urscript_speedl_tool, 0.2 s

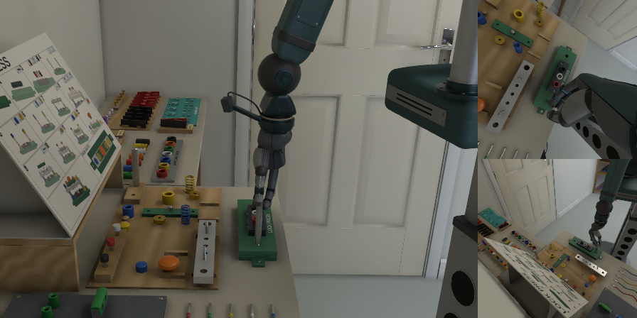R 51 449 918, -17 80 -58, 22 60 77, 10, tips 15 33 124, 24 57 125, 6 59 125. Base. Camera 558, 1 37 93, 100 -3 0

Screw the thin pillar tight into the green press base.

speedl(in_tool([-0.006, 0.001, 0.000, -0.02, 1.29, 1.66]), a=5)
rq_move(255)
set_thumb([0.000, 0.000, 0.000])
set_index([0.000, 0.000, 0.000])
set_middle([0.000, 0.000, 0.000])
set_base([0.000, 0.000, 0.00])
